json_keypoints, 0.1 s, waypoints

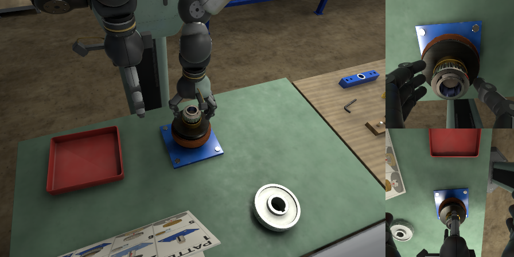R 405 -104 311, -1 -1 -100, -100 0 1, 126, tips 0 -93 133, 23 92 135, 0 92 135, -23 92 135. L 404 55 157, -1 1 -100, -15 -99 -1, 73, tips 0 46 145, 23 -44 147, 0 -45 146, -23 -44 147. Base. Camera 855 -131 716, -56 24 -80, 35 94 4
{"right": {"points": [405.7, -102.2, 430.9, 477.9, -103.8, 310.4, 331.8, -103.3, 311.4], "thumb": [0.0, -92.9, 133.0], "index": [23.0, 91.8, 134.8], "middle": [0.0, 91.8, 134.8], "ring": [-23.0, 91.8, 134.8]}, "left": {"points": [405.0, 54.7, 277.5, 396.9, 9.5, 157.2, 410.9, 101.5, 157.7], "thumb": [0.0, 46.0, 144.9], "index": [23.0, -43.8, 146.8], "middle": [0.0, -44.7, 146.4], "ring": [-23.0, -43.9, 146.6]}, "base": [0.0, 0.0, 0.000]}

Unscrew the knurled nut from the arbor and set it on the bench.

{"right": {"points": [405.9, -102.7, 430.8, 478.2, -104.9, 310.3, 332.1, -103.1, 311.3], "thumb": [0.0, -93.2, 132.9], "index": [23.0, 91.8, 134.7], "middle": [0.0, 91.9, 134.7], "ring": [-23.0, 91.9, 134.7]}, "left": {"points": [405.6, 54.9, 277.7, 364.8, 32.1, 157.8, 444.2, 80.0, 157.5], "index": [23.0, -44.2, 146.8], "middle": [0.0, -44.6, 146.4], "ring": [-23.0, -44.6, 146.4]}, "base": [0.1, -0.2, 0.000]}
